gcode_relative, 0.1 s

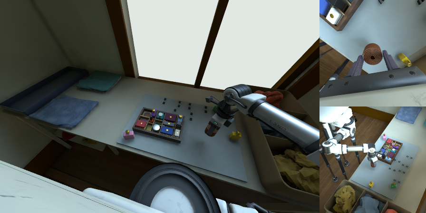R 588 -166 150, 0 0 -100, 85 -53 0, 56. Base. Camera 247 20 620, 65 18 -74, 26 -97 0

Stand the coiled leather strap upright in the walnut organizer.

G91 G1 X6.3 Y28.5 Z0.0 A0.0 B0.0 C0.0 S46.4
